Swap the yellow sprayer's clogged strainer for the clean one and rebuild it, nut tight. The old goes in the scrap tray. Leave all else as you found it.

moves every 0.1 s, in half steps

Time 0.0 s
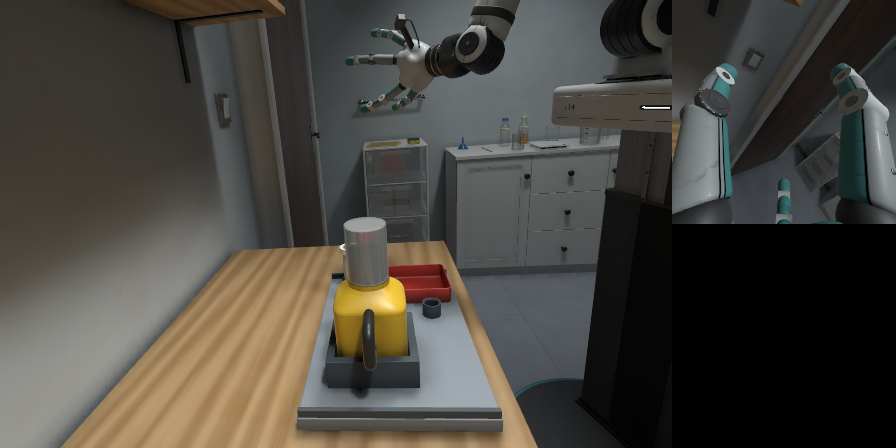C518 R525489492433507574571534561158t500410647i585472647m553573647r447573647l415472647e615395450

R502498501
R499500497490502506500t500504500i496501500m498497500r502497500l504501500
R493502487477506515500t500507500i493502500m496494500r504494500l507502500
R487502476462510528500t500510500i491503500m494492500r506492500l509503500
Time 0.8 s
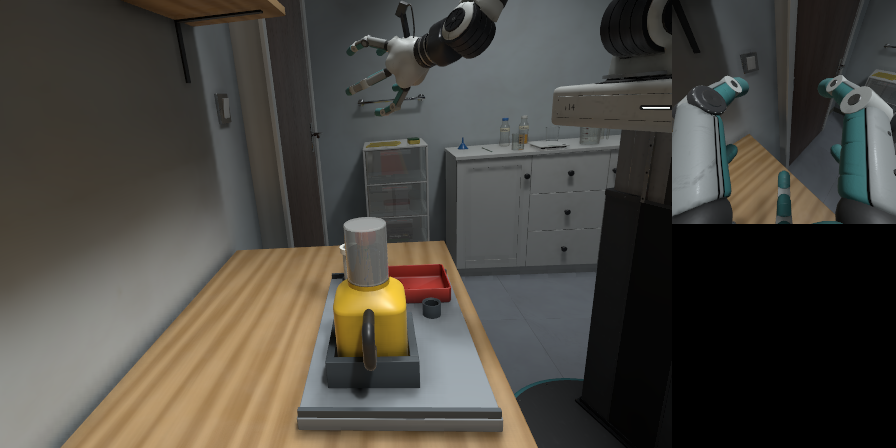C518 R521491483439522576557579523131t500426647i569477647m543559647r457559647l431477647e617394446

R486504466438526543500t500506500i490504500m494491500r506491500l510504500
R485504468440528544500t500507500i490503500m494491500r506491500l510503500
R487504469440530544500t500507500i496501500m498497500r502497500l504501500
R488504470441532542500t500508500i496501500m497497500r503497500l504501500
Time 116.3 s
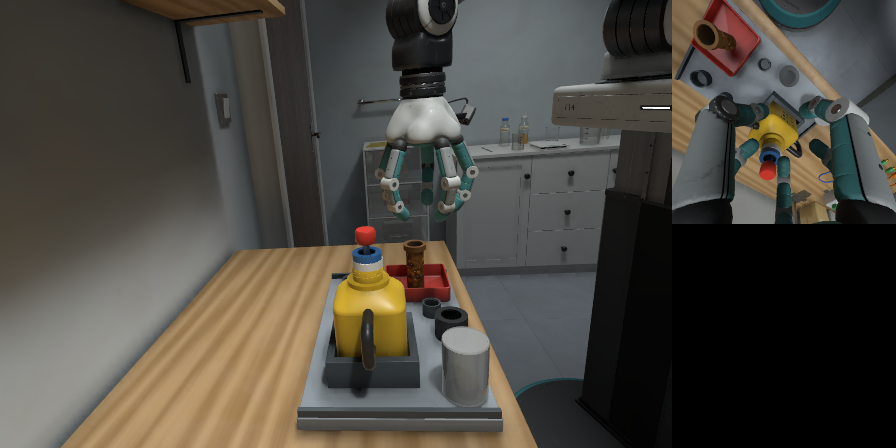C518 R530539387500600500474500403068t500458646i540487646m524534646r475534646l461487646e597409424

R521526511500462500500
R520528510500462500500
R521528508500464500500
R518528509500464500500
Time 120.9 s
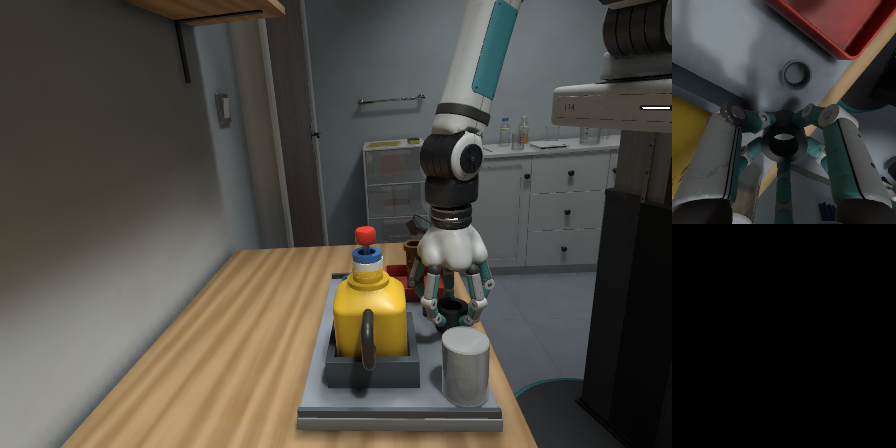C518 R540584391500600500588500453045t500470645i529491645m519525645r481525645l471491645e581430415

R485404495500484500500
R479400494500480500500
R469398491500478500500
R463400488500478500500
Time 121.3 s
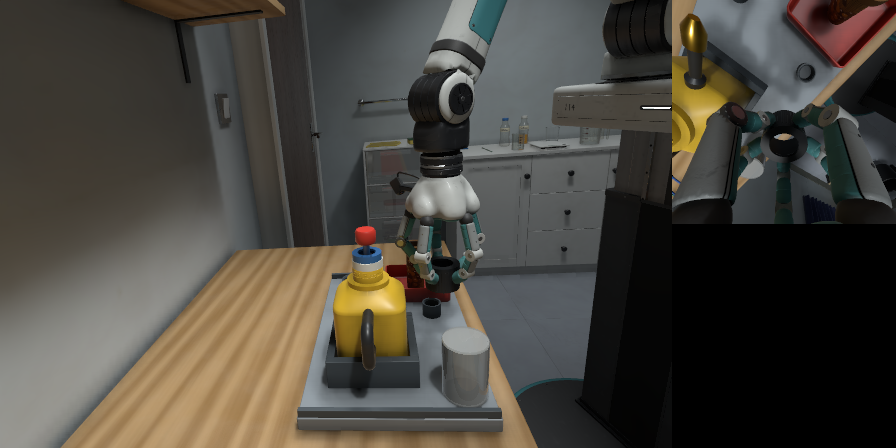C518 R535563389500600500594500466045t500470645i529491645m519525645r481525645l471491645e589419419

R458404486500478500500
R454406484500476500500
R448410483500476500500
R445414481500478500500
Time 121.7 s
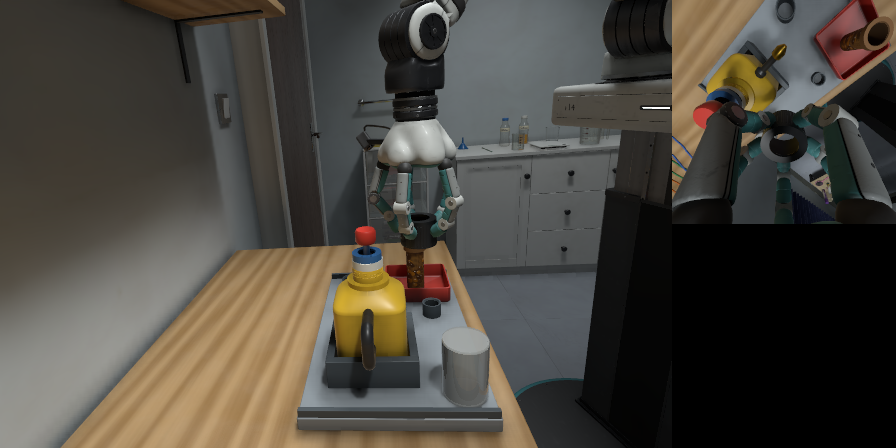C518 R527545386500600500598500481045t500470645i529491645m519525645r481525645l471491645e593413422

R440424481500480500500m478472479r522471478
R438438480500482500500
R446464482500486500500
R458488486500490500500
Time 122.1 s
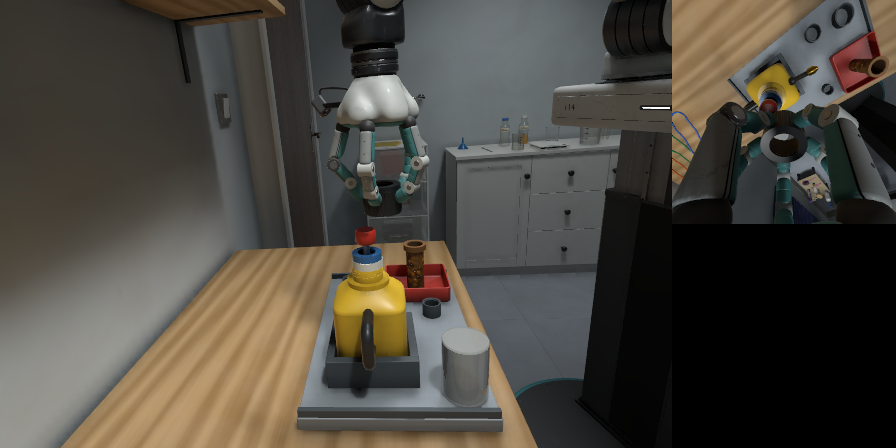C518 R514531381500600500600500495045t500470645i529491645m518525645r481525645l471491645e590416422

R469516491500492500500
R477536493500492500500
R487544498500494500500
R497540501499494502500
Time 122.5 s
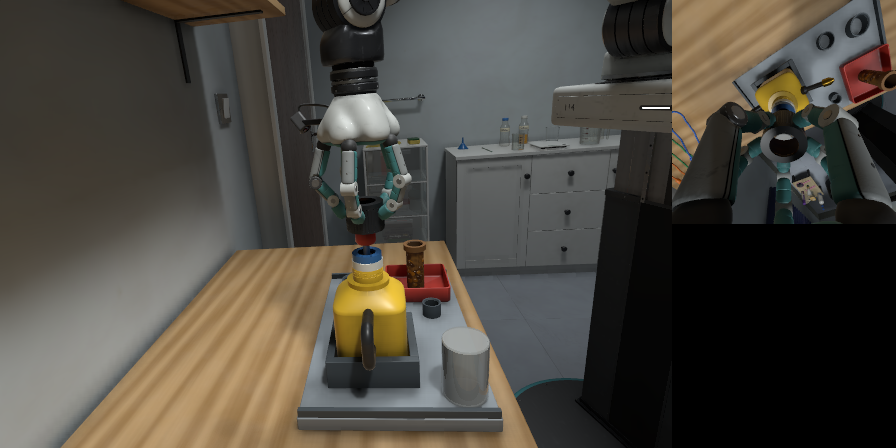C518 R507537378501600501600499501045t500470645i529491645m518525645r481525645l471491645e585423419

R501524503
R503510504
R501500503
hold
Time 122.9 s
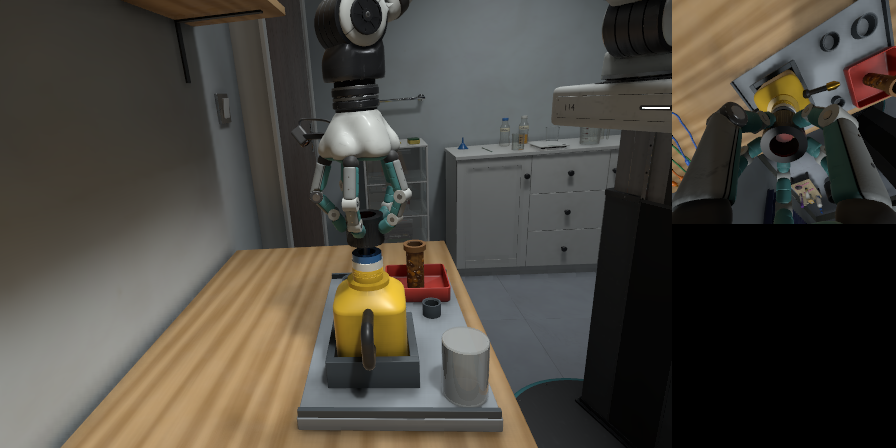C518 R507541378500600500600500503045t500470645i529491645m518525645r481525645l471491645e584424419

hold
Ri467510479m478472479r523472478
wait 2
R502500501
R502502501
R504506502
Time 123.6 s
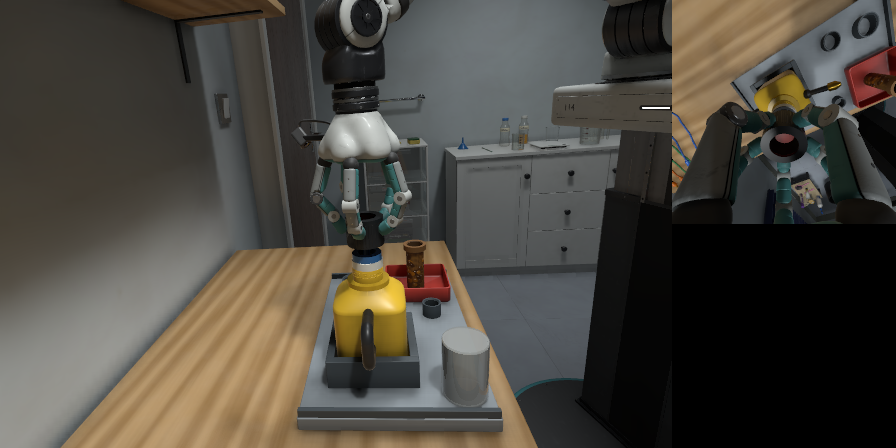C518 R507541378500600500600500503045t500470645i529491645m518525645r481525645l471491645e584424419

R504508502
R504508502
R501508503
R501508503
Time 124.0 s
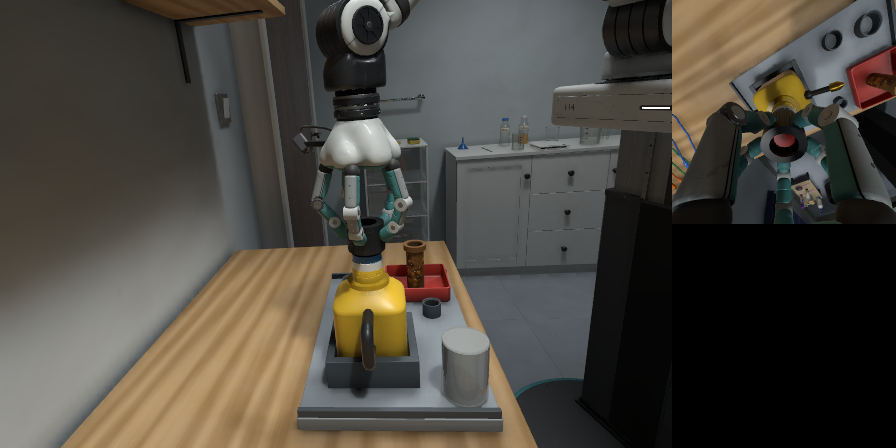C518 R507544378500600500600500503045t500470645i529491645m518525645r481525645l471491645e583425419

R501510503
R503510504
R503508504
R501508503
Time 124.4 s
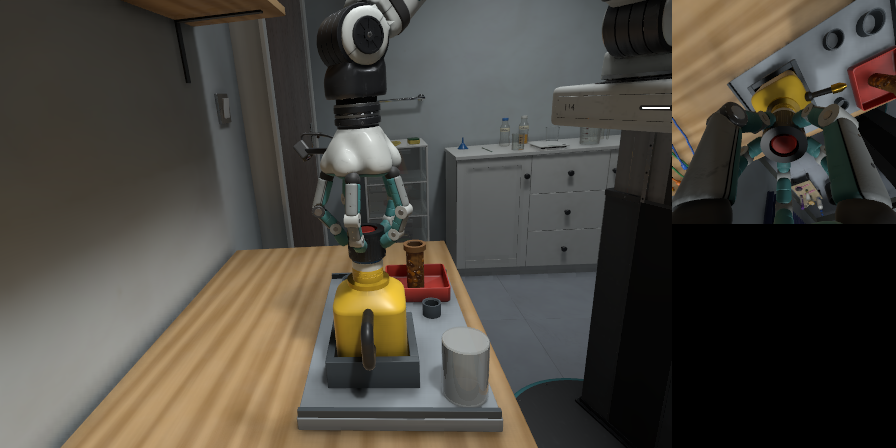C518 R507546378500600500600500503045t500470645i529491645m518525645r481525645l471491645e582426418

R502508501
R502508501
R501508503m477473479r523472478l533512479
R503508504
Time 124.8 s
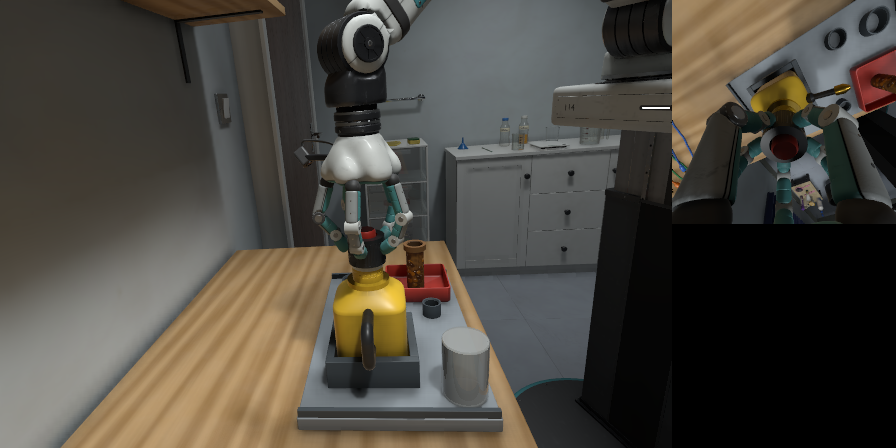C518 R507548378500600500600500503045t500470645i529491645m518525645r481525645l471491645e582428418

R503510504
R503510504
R501508503
R501504503
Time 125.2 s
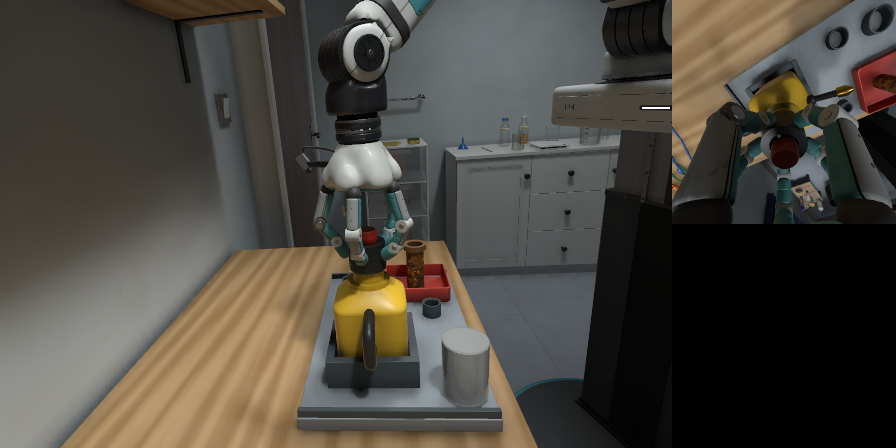C518 R507551378500600500600500503045t500470645i529491645m518525645r481525645l471491645e581429417

R502502501
hold
hold
hold
R501498503500518500500
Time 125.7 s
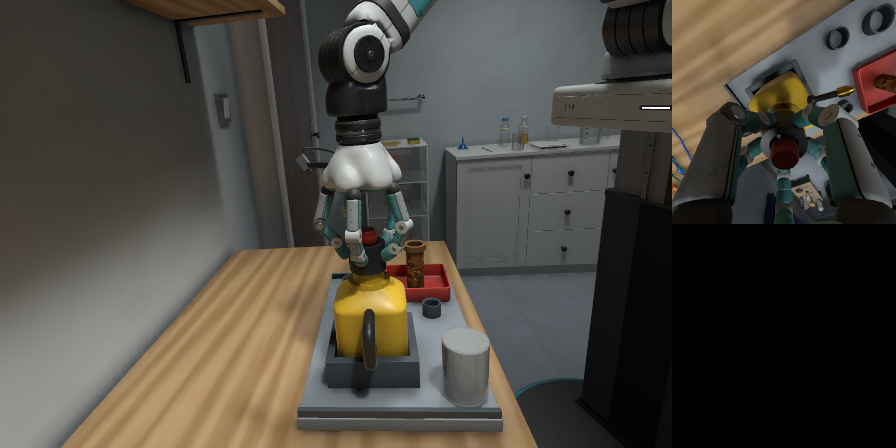C518 R507551378500600500600500503045t500470645i529491645m518525645r481525645l471491645e581429417

R501500503500538500500
R501500503500558500500
R503498504500576500500
R504500502500592500500
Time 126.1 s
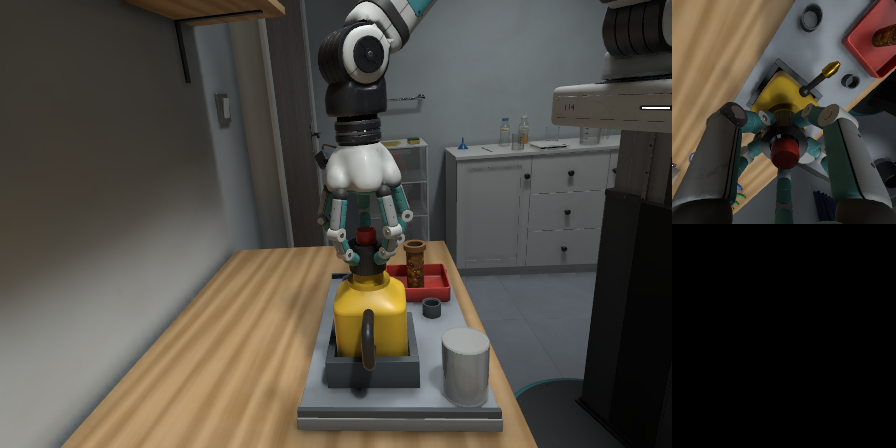C518 R507551378500600500590500456045t500470645i529491645m518525645r482525645l471491645e581429417

R502500501500602500500
R502500501500606500500
R501500503500608500500
R501500503500608500500
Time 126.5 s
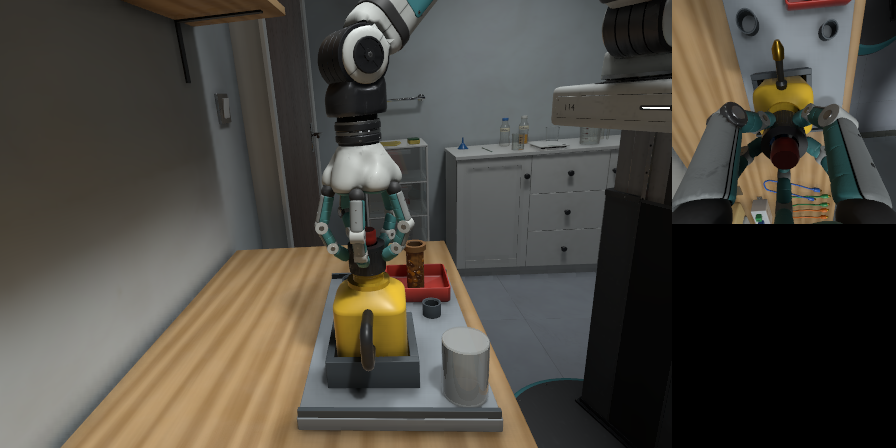C518 R507551378500600500542500409045t500470645i529491645m519525645r482525645l471491645e581429417

R501500503500608500500
R501500503500608500500
R501500503500608500500i467510480m476473478
R501500503500608500500
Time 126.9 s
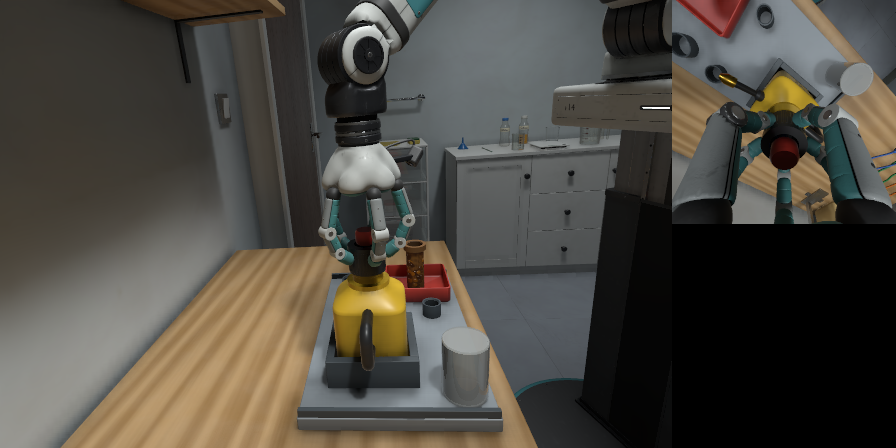C518 R507551378500600500456500410045t500470645i529491645m518525645r482525645l471491645e581429417

R501500503500606500500
R501500503499606502500
R501500503499608502500
R501500503500608500500
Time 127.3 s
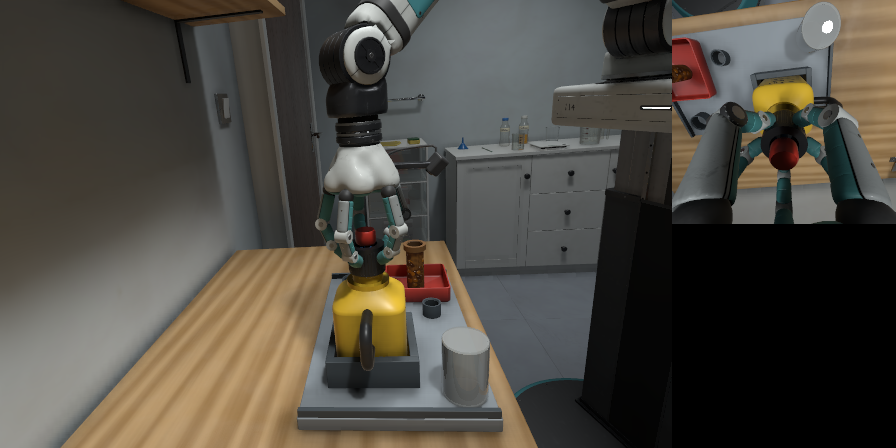C518 R507551378500600500405500468045t500470645i529491645m518525645r482525645l471491645e581429417

R501500503500608500500
R501500503500608500500
R503500504500608500500
R502500505500608500500
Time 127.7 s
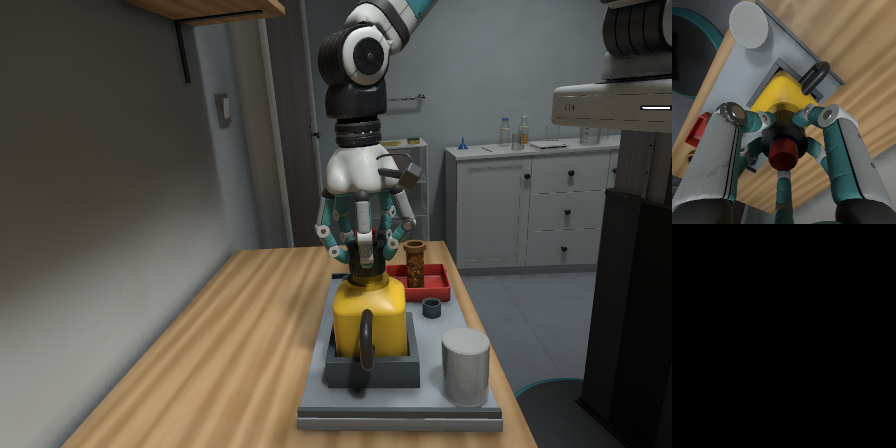C518 R507551378500600500411500545045t500470645i529491645m518525645r482525645l471491645e580430417

R502500505500608500500
R501500503500608500500
R503500504500608500500
R503500504500608500500
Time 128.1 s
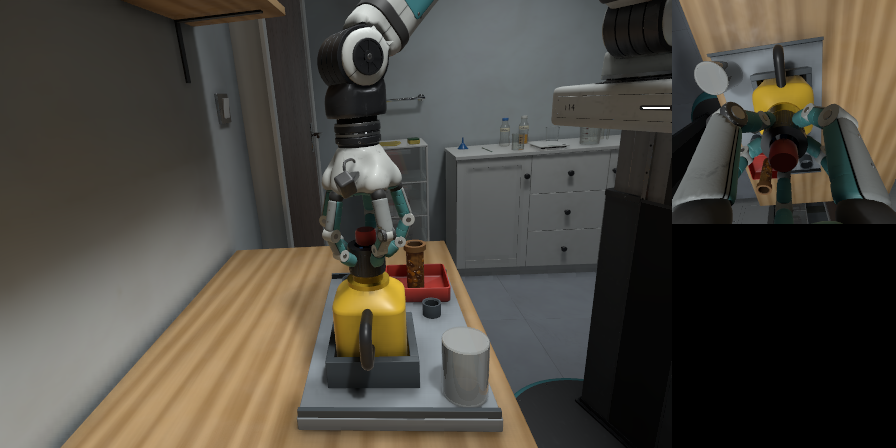C518 R507551378500600500469500595045t500470645i529491645m518525645r482525645l471491645e580430417

R503500504500608500500
R503500504500606500500
R503500504500604500500
R503500504500602500500
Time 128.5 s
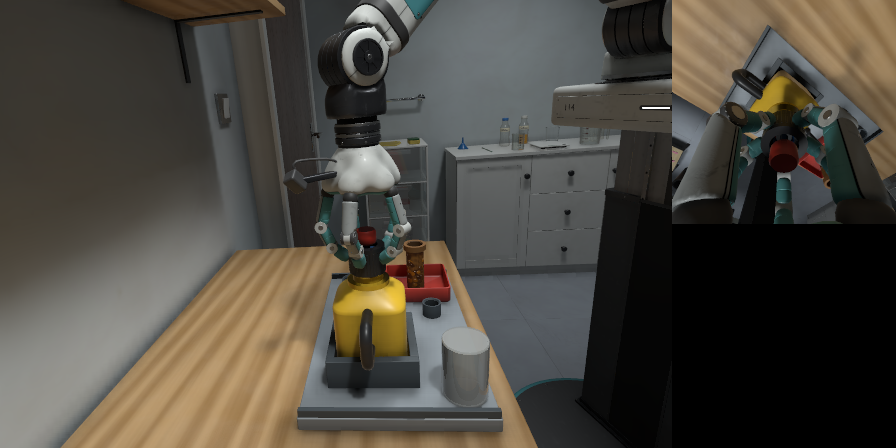C518 R507552378500600500544500590045t500470645i529491645m518525645r482525645l471491645e580429417

R503500504500586500500
R503500504500564500500i468511480m475473478l534511479
R503500504500536500500
hold
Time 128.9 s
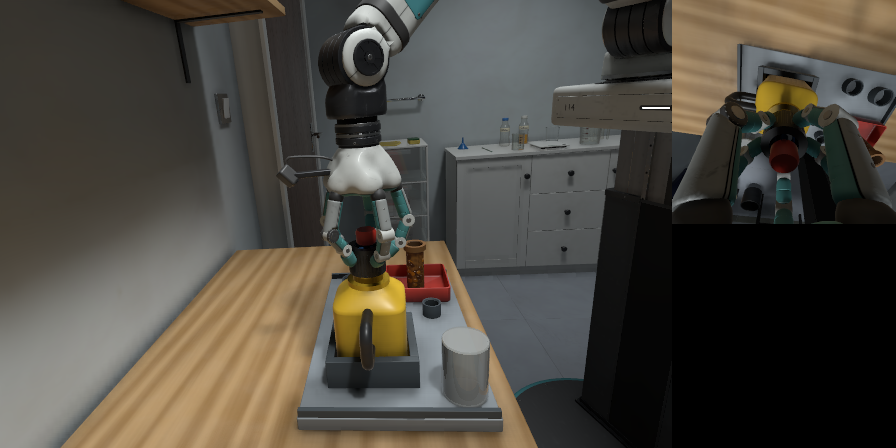C518 R507552378500600500575500566045t500470645i529491645m518525645r481525645l471491645e580429417

hold
R501498503500500500500
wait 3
R504498502500498500500t500522489i470510483m478475481r522474481l531511481
R504498502500496500500t500510496i486505494m489488493r511487493l515505493
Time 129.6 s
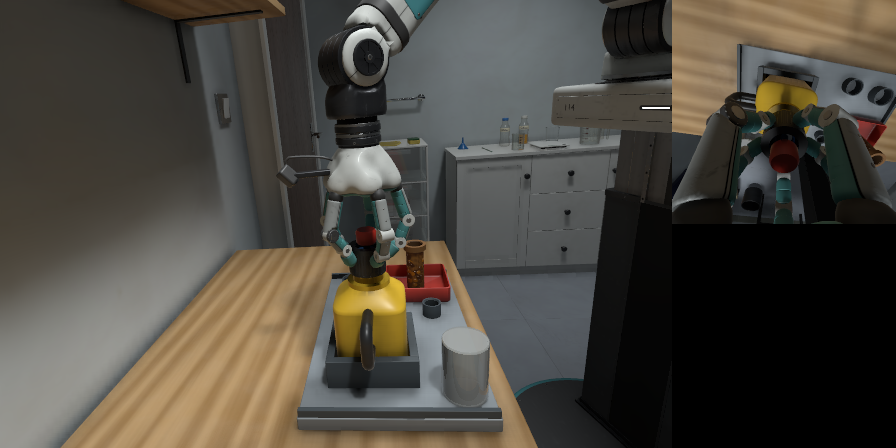C518 R507552378500600500575500566046t500470645i529491645m518525645r481525645l471491645e580429417

R503498504500496500500t500499500i499500500m500499500r500499500l501500500
Ri500499500m500501500r500501500l499500500
Ri500500499
Rt500500499i500500499m500501500r501501500l500501500
Rt500499500i501500500m501501500r500501500l499500500
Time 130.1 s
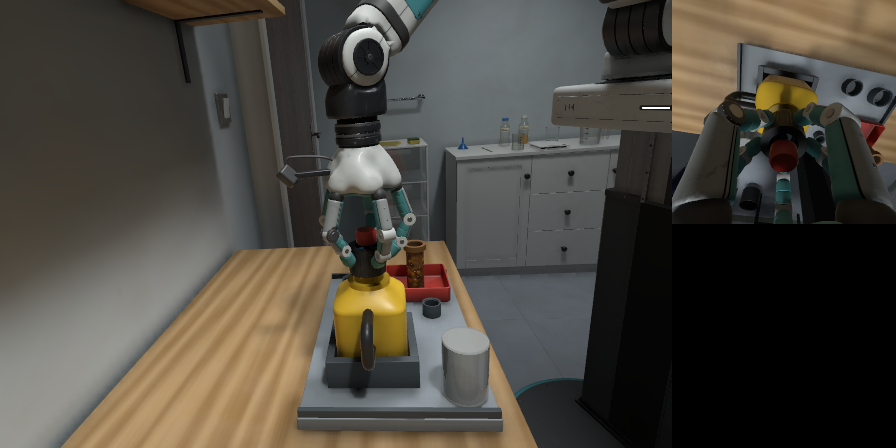C518 R507552378500600500574500567050t500467645i531490645m519527646r480527646l469489646e581429417

R504498502500494500500t500498500i502500500m501502500r499502500l498500500
R502498501500472500500
R502496501500444500500i502500500m501501500
R501496503500418500500i501499500
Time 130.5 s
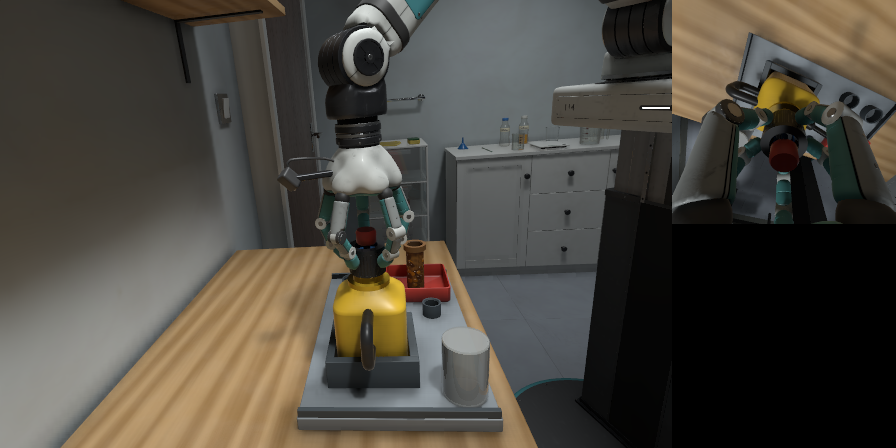C518 R507551378500600500553500585054t500466645i533490645m520529646r479528646l467489646e581430417

R501498503500402500500t500498500i502499500m501501500r500501500l498499500
R501498503500394500500t500497501i502499501m501501501r499502501l498499501
R502498501500392500500i502499501m501501501l498499501
R502498501500394500500t500498501i502499501m501501501
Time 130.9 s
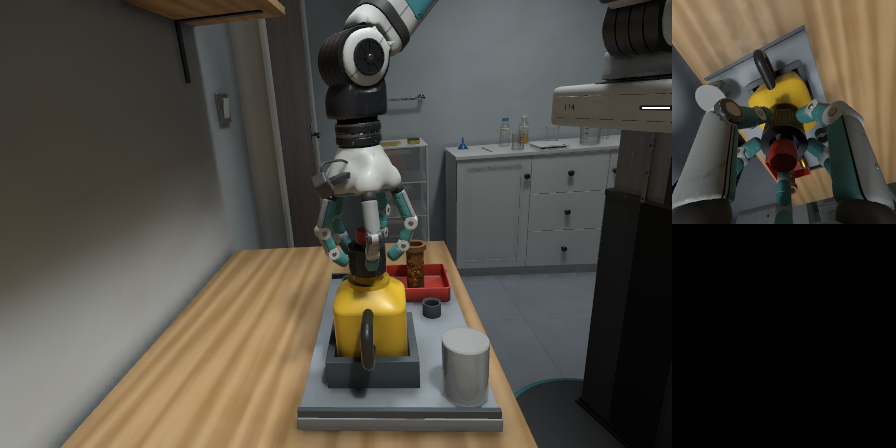C518 R507552378500600501478499598058t500463646i535489646m521530646r478530647l465488646e581430417

R503498504498394499500m501501500l499500500
R503498504498392499500
R501498503500392500500
R501498503499392502500
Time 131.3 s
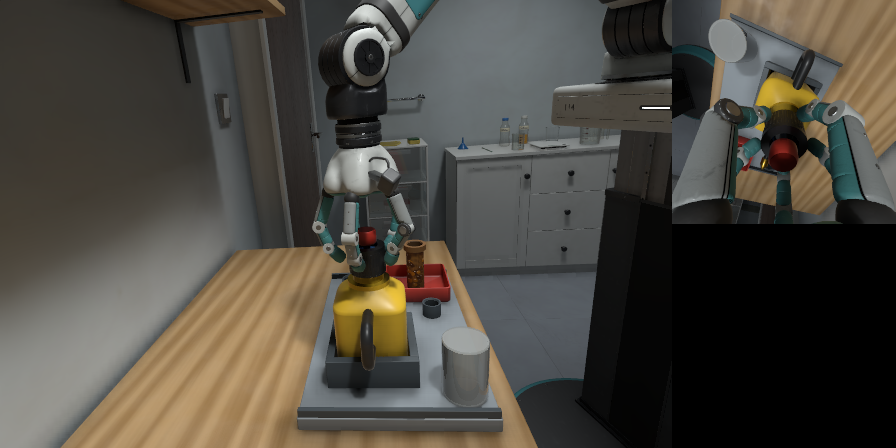C518 R507552378500600500421500561059t500462646i536489646m522531646r478530647l464488646e581430417

R501498503500392500500
R501496503500394500500
R502496501500394500500
R501498503500392500500
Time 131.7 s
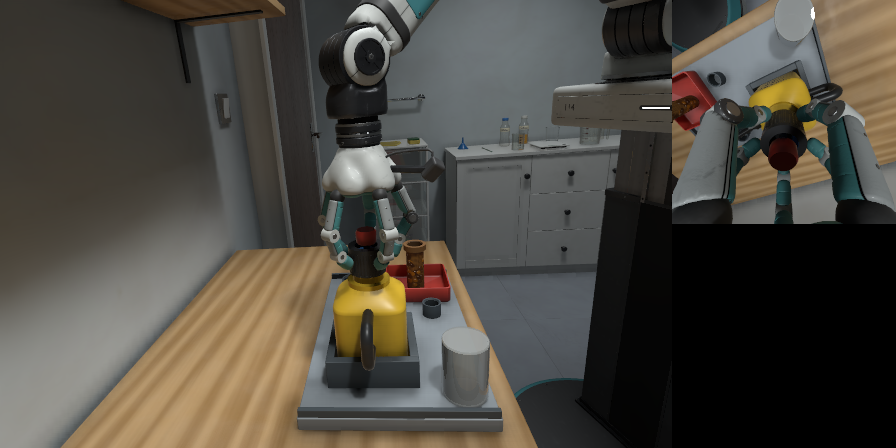C518 R507551378500600500403500478059t500462646i536489646m522531646r478530647l464488646e581429417

R501498503500392500500
R501498503500392500500
R504498502500392500500
R504498502500392500500
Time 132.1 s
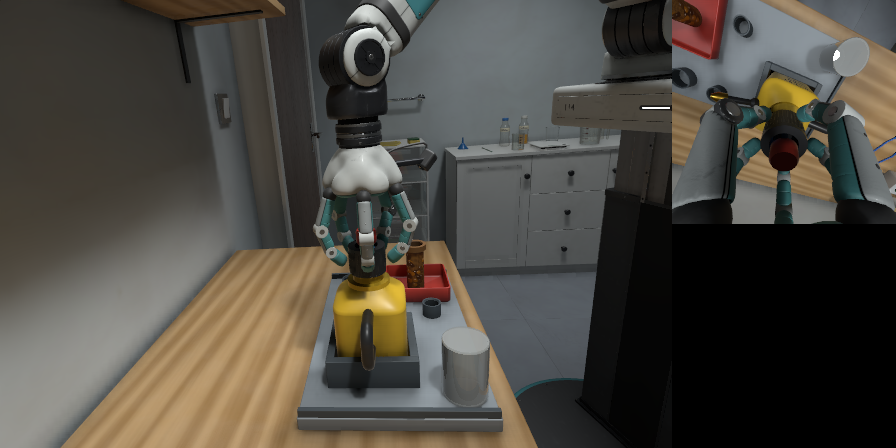C518 R507552378500600500448500415059t500462646i536489646m522531646r478530647l464488646e581429417

R501498503500394500500
R501496503500394500500
R501498503500392500500
R501498503500392500500
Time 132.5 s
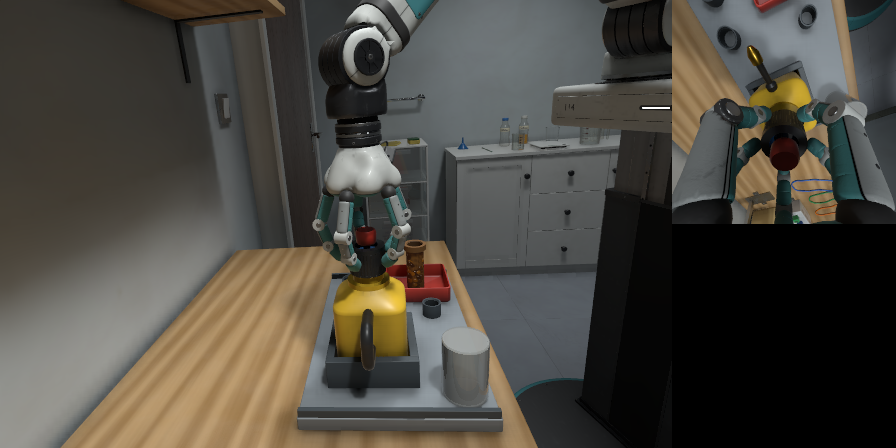C518 R507551378500600500514500401059t500462646i536489646m522531646r478530647l464488646e581429417

R503498504500392500500
R503498504500392500500
R502498501500394500500
R502498501500394500500
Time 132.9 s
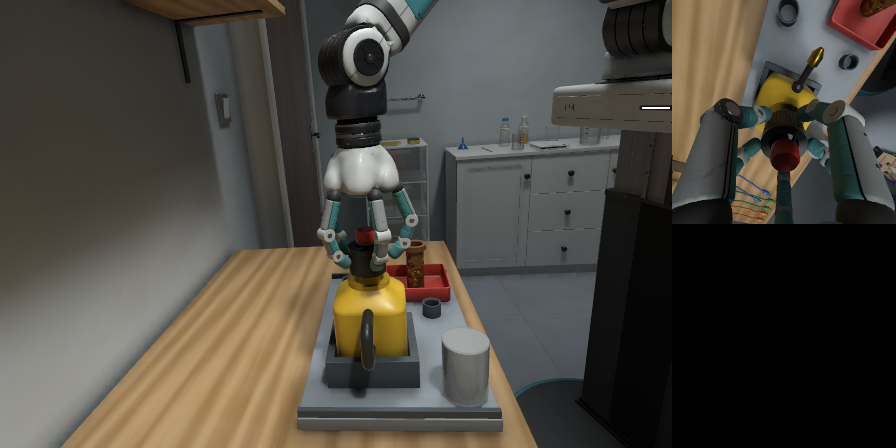C518 R507552378500600500585500448059t500462646i536489646m522531646r478530647l464488646e580430417

R501498503500402500500
R503498504500414500500
R503496504500428500500
R501496503500440500500
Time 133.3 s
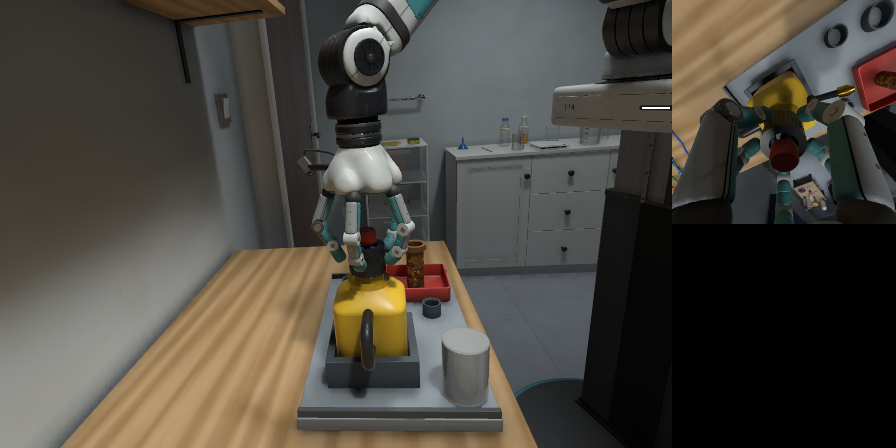C518 R507551378500600501600500506059t500462646i536489646m522531646r478530647l464488646e581429417

R501498503498462499500
hold
R503498504499498502500
hold
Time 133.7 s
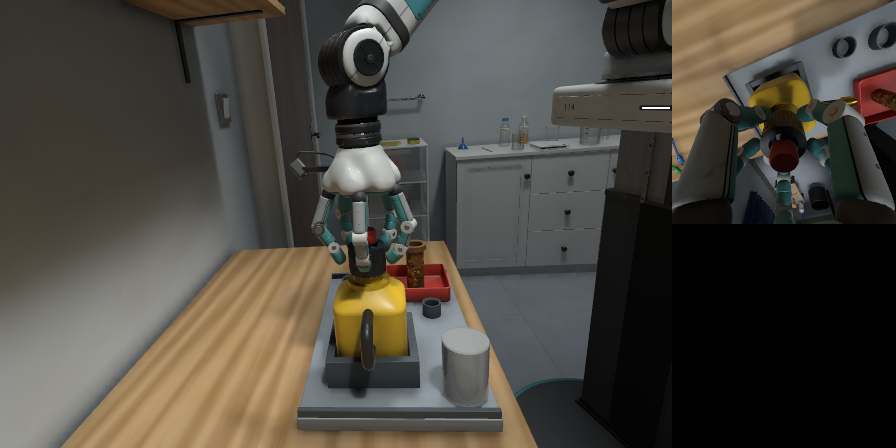C518 R507552378500600500598500517059t500462646i536489646m522531646r478530647l464488646e581429417

hold
R502498501500502500500t500501500i499500500m500499500r501499500l501500500
R502498501500504500500t500504500i496501500m498497500r503496500l504501500
R501498503500504500500t500505500m497496500
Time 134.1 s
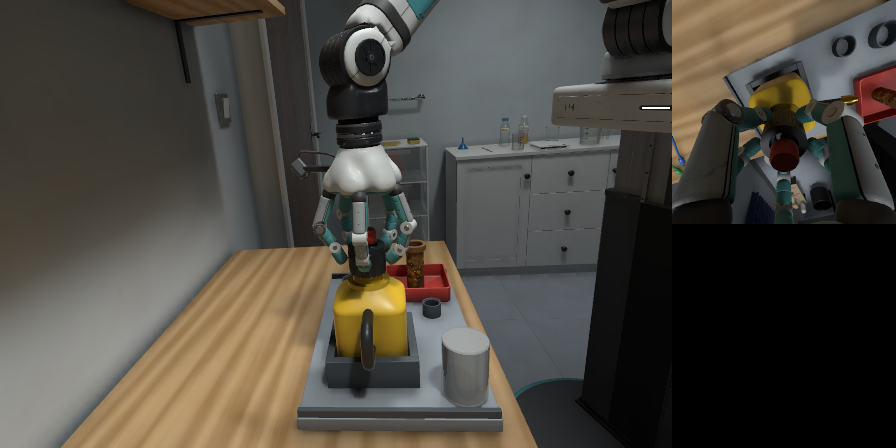C518 R507552378500600500599500516057t500464646i535489646m522530646r479529647l465489646e581429417

R501498503t500505500i495501500r503496500l504502500
Rt500505500i495501500m497496500r503496500l504502500
R501498503500502500500t500499500i496502500m497496500r501499500l504501500
R501500503500516500500t500501500i499500500m500499500r501499499l501500500
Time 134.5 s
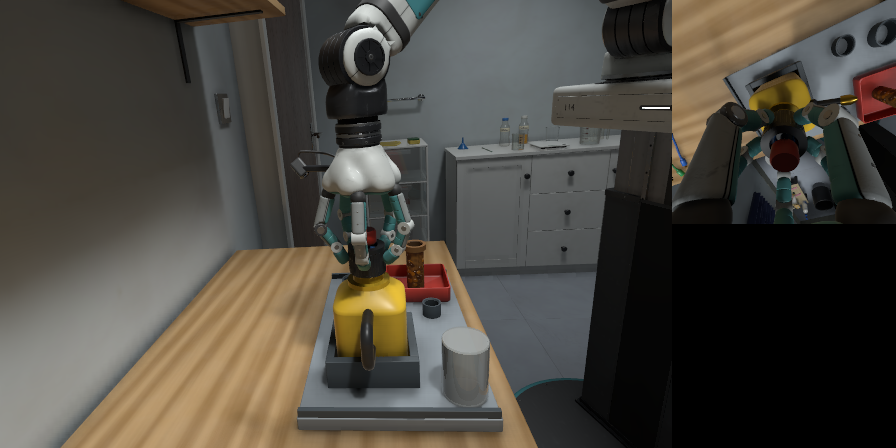C518 R507552378500600500599500515049t500467647i531490647m519526647r481526647l469490647e581429417

R501500503500534500500t500512496i485505494m491488494r510486493l515504494
R502500501500554500500t500523489i472510484m483476484r518474483l528509484
R504500502500572500500t500529484i463513475m477469476r523467475l537511476
R503498504500590500500i465512476m478471477r522468476l536510477
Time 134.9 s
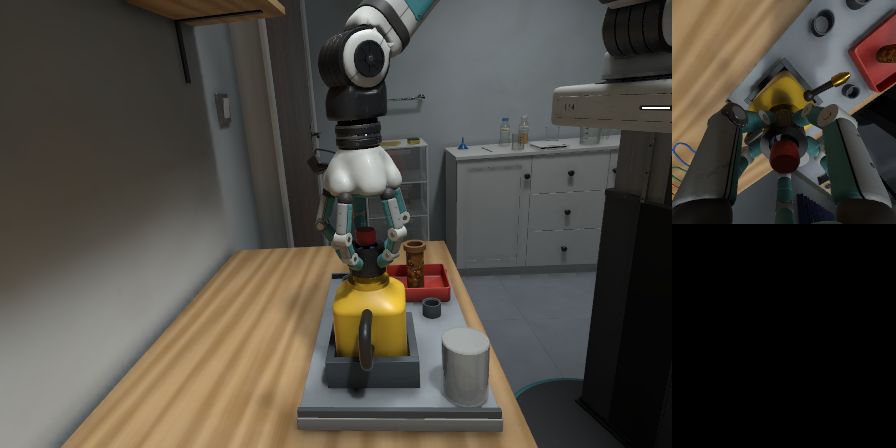C518 R507552378500600500597500478045t500469646i529490646m519524646r483525646l470492646e580430417

R503498504500602500500t500527485i465512477m477471477
R503498504500608500500r522468476
R503498504500608500500l536509477
R501498503500608500500
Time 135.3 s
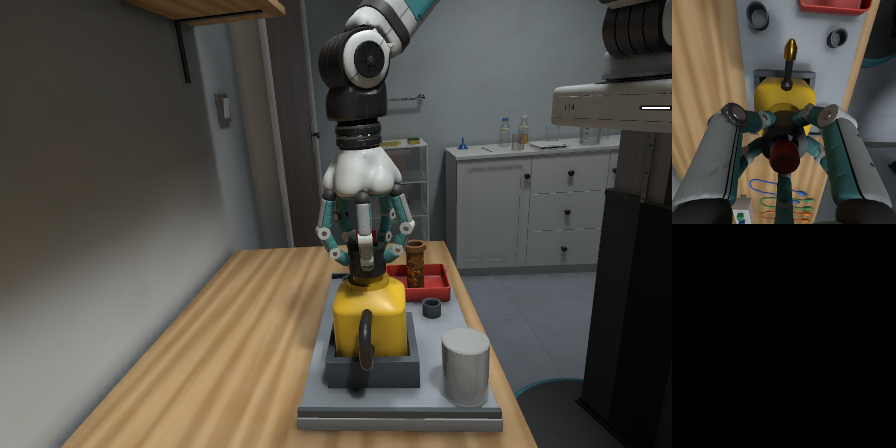C518 R507552378500600500546500411045t500470646i528490646m518524645r482525646l470492646e580430417

R502498501500608500500
R502498501500608500500
R501498503500608500500
R501498503500608500500
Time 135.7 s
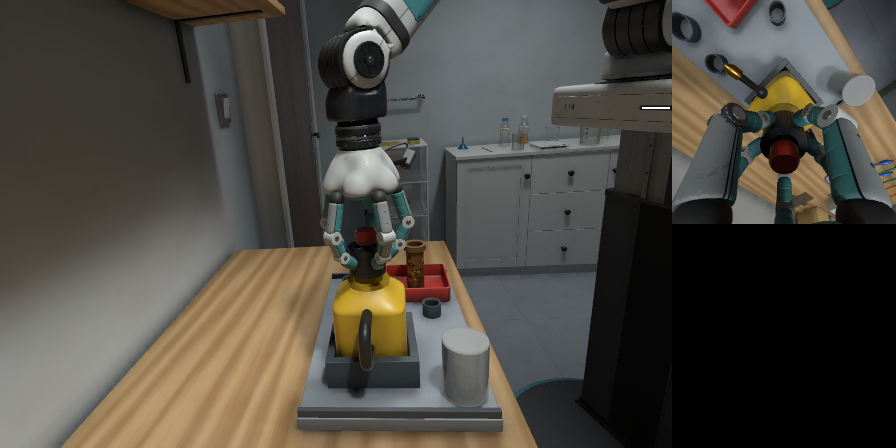C518 R507552378500600500469500405045t500470646i529490646m518524645r483525646l470492646e580430417

R501498503500608500500
R503496504500608500500
R503498504499608502500
R501498503499606502500
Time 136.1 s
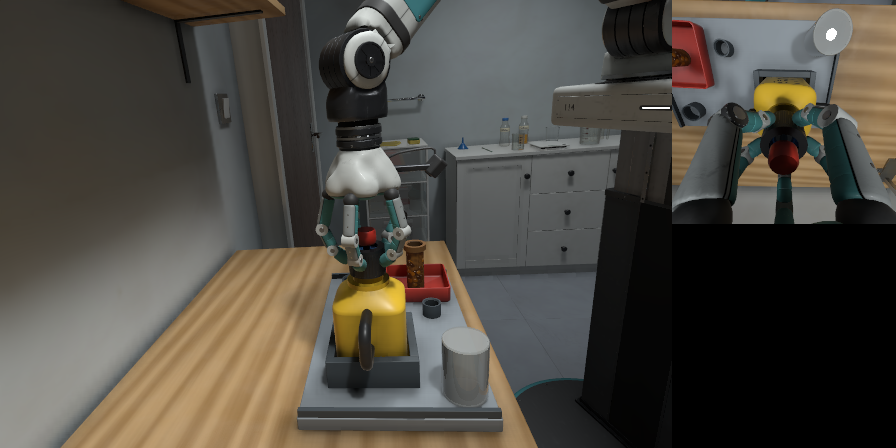C518 R507552378500600500411500455045t500470646i529490646m518524646r483525646l470492646e580430417

R501496503500606500500i465513477r521467476l537508477
R501498503500608500500
R501498503500608500500
R503498504500608500500
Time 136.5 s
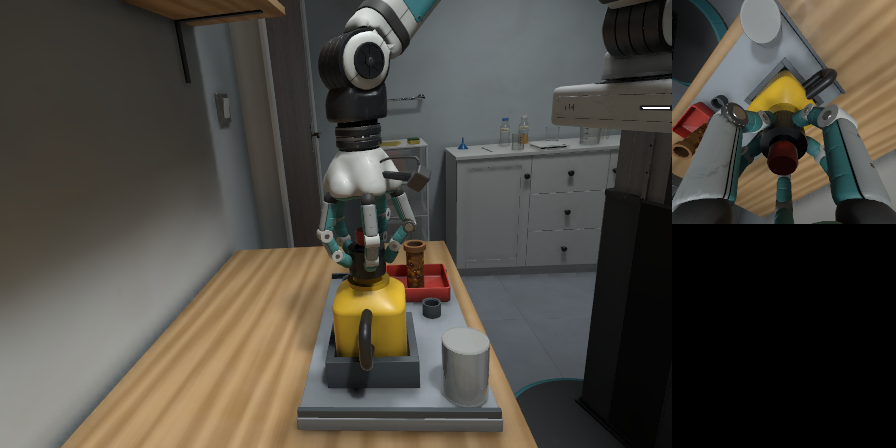C518 R507552378500600500405500531045t500470646i529491646m518524645r482525646l470491646e580430417

R503498504500608500500
R503498504499608502500
R503498504499608502500
R503498504500608500500
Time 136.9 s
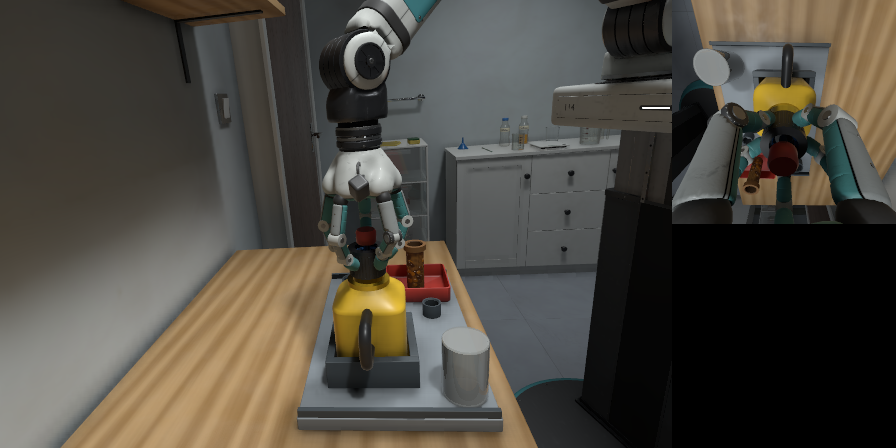C518 R507553378500600500456500590045t500470646i529491646m518524645r482525646l470491646e580430417

R503498504500608500500
R503498504500608500500
R503498504500608500500t500527484m477472478
R503498504500606500500
